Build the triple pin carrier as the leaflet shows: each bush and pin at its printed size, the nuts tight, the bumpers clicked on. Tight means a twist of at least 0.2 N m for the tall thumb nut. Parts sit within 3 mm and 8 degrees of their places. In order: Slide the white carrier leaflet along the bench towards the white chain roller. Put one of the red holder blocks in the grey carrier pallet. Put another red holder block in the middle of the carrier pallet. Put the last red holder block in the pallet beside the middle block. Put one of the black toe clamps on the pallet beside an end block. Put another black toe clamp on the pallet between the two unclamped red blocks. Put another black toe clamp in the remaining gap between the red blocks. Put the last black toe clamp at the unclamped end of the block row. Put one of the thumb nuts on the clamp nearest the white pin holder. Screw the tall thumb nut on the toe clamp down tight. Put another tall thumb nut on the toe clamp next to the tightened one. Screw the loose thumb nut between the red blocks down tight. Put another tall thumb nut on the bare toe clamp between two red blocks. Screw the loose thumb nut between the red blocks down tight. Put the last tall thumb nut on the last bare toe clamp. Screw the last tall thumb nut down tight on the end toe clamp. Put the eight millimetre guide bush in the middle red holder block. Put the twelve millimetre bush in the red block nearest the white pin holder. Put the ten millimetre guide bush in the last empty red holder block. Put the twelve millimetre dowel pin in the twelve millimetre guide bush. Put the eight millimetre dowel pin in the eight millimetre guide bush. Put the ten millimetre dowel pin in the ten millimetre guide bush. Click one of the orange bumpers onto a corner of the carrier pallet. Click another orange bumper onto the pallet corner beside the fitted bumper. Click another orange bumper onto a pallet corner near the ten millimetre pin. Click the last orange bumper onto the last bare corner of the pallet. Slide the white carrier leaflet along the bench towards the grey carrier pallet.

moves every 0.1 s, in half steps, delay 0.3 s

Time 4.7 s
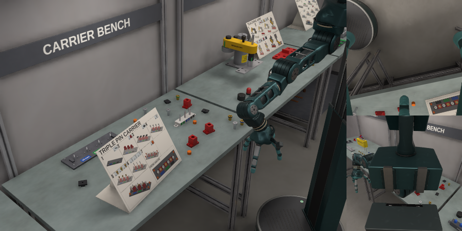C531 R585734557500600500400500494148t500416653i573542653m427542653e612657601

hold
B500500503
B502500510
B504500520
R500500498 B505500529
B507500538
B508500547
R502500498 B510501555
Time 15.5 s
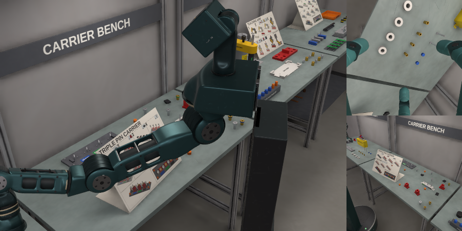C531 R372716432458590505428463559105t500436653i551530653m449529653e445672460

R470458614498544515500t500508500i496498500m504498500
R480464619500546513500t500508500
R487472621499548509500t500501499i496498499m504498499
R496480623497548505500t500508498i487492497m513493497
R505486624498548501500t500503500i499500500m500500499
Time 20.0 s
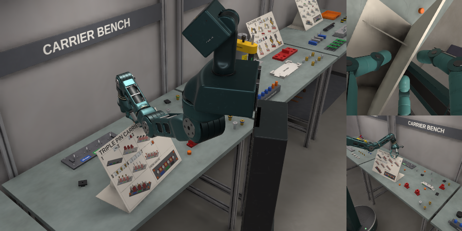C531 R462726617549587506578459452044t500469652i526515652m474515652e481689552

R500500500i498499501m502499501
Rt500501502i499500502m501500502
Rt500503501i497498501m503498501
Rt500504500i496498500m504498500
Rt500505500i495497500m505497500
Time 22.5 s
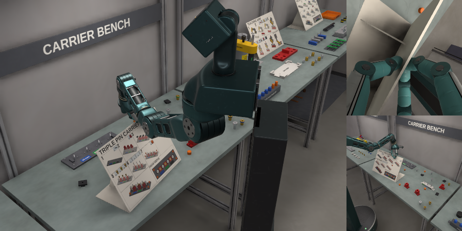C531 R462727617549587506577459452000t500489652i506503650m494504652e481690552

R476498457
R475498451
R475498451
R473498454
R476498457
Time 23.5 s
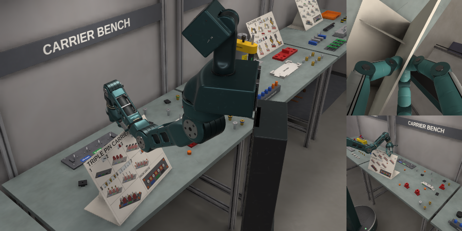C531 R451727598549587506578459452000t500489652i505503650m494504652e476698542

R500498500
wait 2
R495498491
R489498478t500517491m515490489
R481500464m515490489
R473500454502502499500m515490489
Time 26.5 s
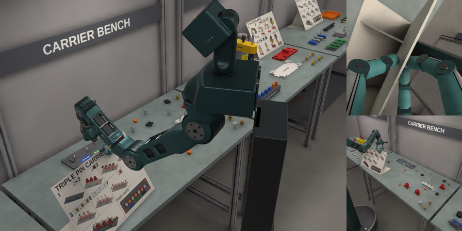C531 R432727563549587506576461448016t500481652i512507650m486508652e465704522

hold
Rt500499500
hold
hold
R494486506
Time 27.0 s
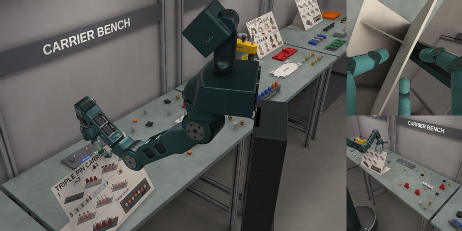C531 R432727563549587506576461448054t500465652i531518652m469518652e465704522

R484468515
R476448524
R471438530
R475446527
R482462518
R492480507
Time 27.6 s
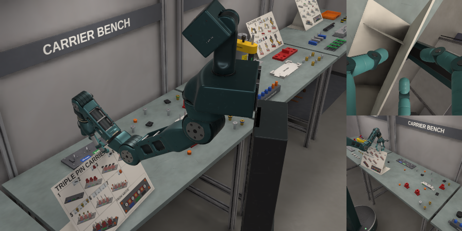C531 R428720566549587506576460448055t500464652i531518652m469518652e462698525

hold
hold
hold
hold
B500500498
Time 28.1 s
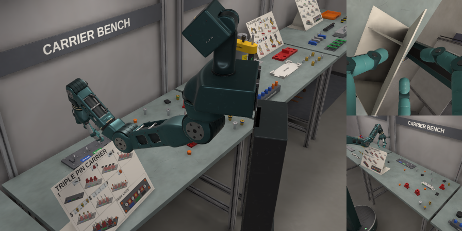C531 R424711570549587506576460448055t500464652i531518652m469518652e457689529

B500500492
B500500484
R501500502 B500500475
R501500504 B500500467
B500500459
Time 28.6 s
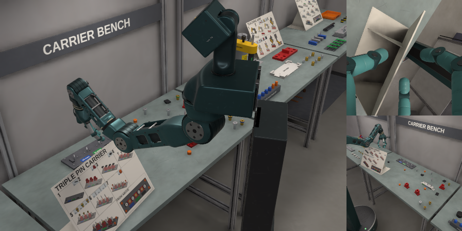C531 R426711573549587505575461446055t500464652i531518652m469518652e458689530

B500500451
R503500501 B500500445
B500500440
R502500499500502500500 B500500434
R500500500 B500500429
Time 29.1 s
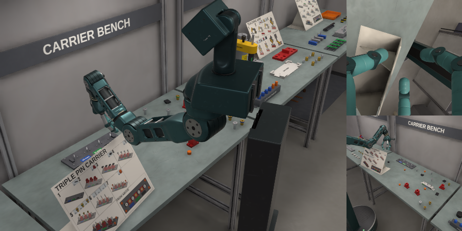C531 R443711591549587496565460435055t500464652i531518652m469518652e467689544

B500500426
B500500423
B500500421
R501498499 B500500419
B500500419
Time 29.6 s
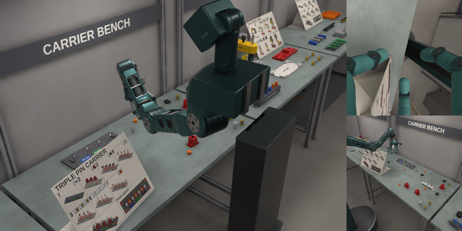C531 R472711612547587484546460421055t500464652i531518652m469518652e482689558

B500500420
R500500500 B500500421
B500500423
B500500426
B500500431
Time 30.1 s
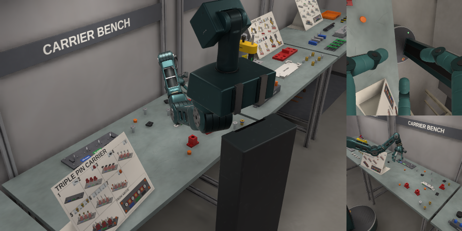C531 R514711627540587470520460410055t500464652i531518652m469518652e507689573

B500500436
B500500442
R498500499 B500500448
B500500455
B500500462
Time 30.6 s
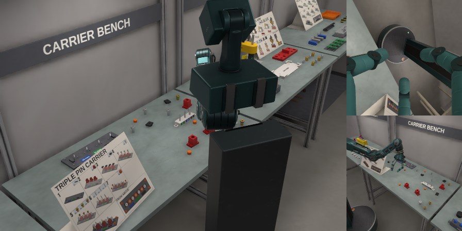C531 R556711629530587460493460408055t500464652i531518652m469518652e537689579

R498500500 B500500470
B500500478
B500500487
R496500500500498500500 B500500494
B506500494
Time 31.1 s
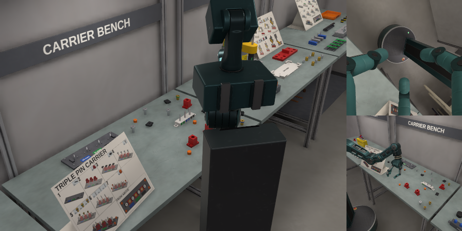C531 R574711625524587457482460410055t500464652i531518652m469518652e548689579

B516500486
B528499476
B538499466
R503506512 B548498458
B555497451
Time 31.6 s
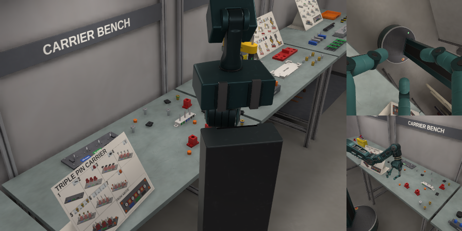C531 R579711627523587457478461411055t500464652i531518652m469518652e551689581

R504502504 B560497446
R504500500 B563497445
B565497443
B564497443
B560497446
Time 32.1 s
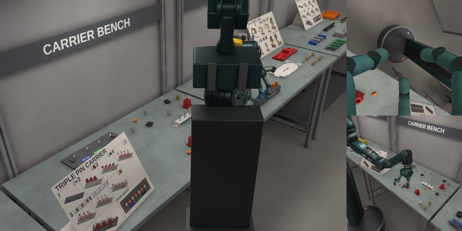C531 R606711650513587452461460417055t500464652i531518652m469518652e570689611

B555497451
B548498458
B539498466
B528499475
R496496495 B517499486
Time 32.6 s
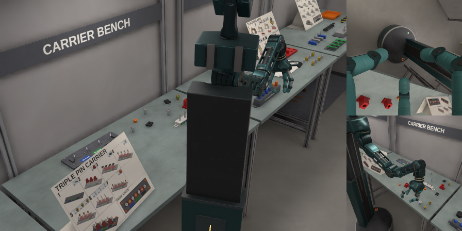C531 R634712665504587450446460426055t500464652i531518652m469518652e589689631

R492496497
hold
hold
hold
R503502501
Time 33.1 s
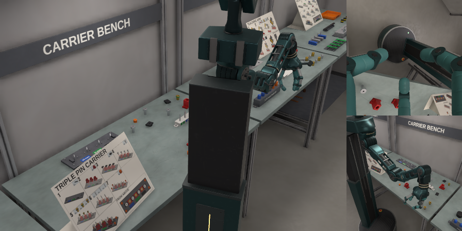C531 R645712670501587450442460429055t500464652i531518652m469518652e600689640

hold
hold
hold
hold
R486498512503494503500
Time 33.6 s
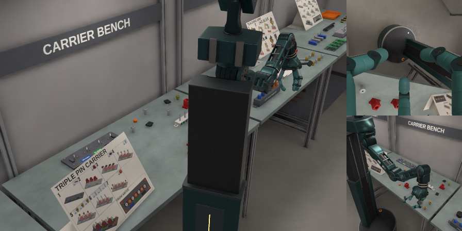C531 R644712669501587450441460429055t500464652i531518652m469518652e599689640

R472500531505488507500t500504499i496498499m505497499
R450500553509478511500t500502500i499499500m501499500
R429500568515470515500t500503499i497498499m503498499
R408498570518464517500t500499501i501500501m499501501
R395500565520462518500
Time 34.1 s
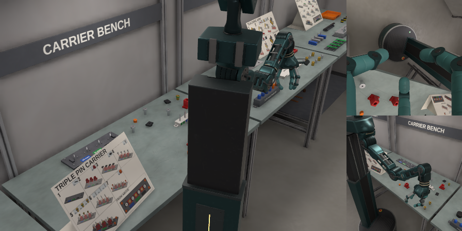C531 R640711673501588453448461425051t500466652i529517652m471517652e598688641

R388506555520460518500
R386516543521460515500
R380540530521460513500
R377566516518458512500
R376586504517458510500
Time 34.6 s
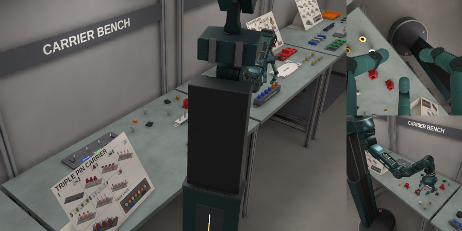C531 R613712692501595470484470406052t500466653i530517653m470517653e588691646

R374596494519460509500
R375598485518460508500
R378598477516460507500
R388600470515462505500
R403596469512466504500
